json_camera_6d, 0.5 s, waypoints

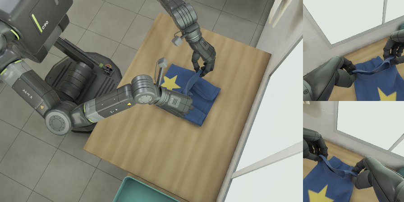R 115 0 1034, 21 5 98, 90 38 -21, 0, tips 16 43 122, 19 59 125, 4 58 125, -13 52 122, -27 54 109. L 180 -111 1074, -9 63 77, -90 -39 21, 0, tips 17 -46 121, 24 -59 126, 4 -56 124, -12 -52 122, -27 -54 109. Base. Camera 1074, -3 -35 -94
{"right": {"position": [0.115, 0.000, 1.034], "rotation": [0.378, -0.925, -0.032, 0.903, 0.376, -0.210], "gripper": 0.000, "thumb": [0.016, 0.043, 0.122], "index": [0.019, 0.059, 0.125], "middle": [0.004, 0.058, 0.125], "ring": [-0.013, 0.052, 0.122], "little": [-0.027, 0.054, 0.109]}, "left": {"position": [0.180, -0.111, 1.074], "rotation": [-0.430, 0.673, -0.601, -0.898, -0.387, 0.210], "gripper": 0.000, "thumb": [0.017, -0.046, 0.121], "index": [0.024, -0.059, 0.126], "middle": [0.004, -0.056, 0.124], "ring": [-0.012, -0.052, 0.122], "little": [-0.027, -0.054, 0.109]}, "base": [0.000, 0.000, 0.000]}

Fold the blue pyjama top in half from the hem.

{"right": {"position": [0.151, 0.031, 1.067], "rotation": [0.390, -0.920, -0.040, 0.903, 0.391, -0.180], "gripper": 0.000, "thumb": [0.019, 0.068, 0.110], "index": [0.020, 0.041, 0.118], "middle": [0.004, 0.050, 0.121], "ring": [-0.013, 0.053, 0.122], "little": [-0.027, 0.055, 0.109]}, "left": {"position": [0.217, -0.081, 1.108], "rotation": [-0.420, 0.680, -0.601, -0.900, -0.398, 0.179], "gripper": 0.000, "thumb": [0.019, -0.067, 0.110], "index": [0.020, -0.041, 0.118], "middle": [0.004, -0.049, 0.121], "ring": [-0.012, -0.052, 0.122], "little": [-0.027, -0.055, 0.109]}, "base": [0.000, 0.000, 0.000]}
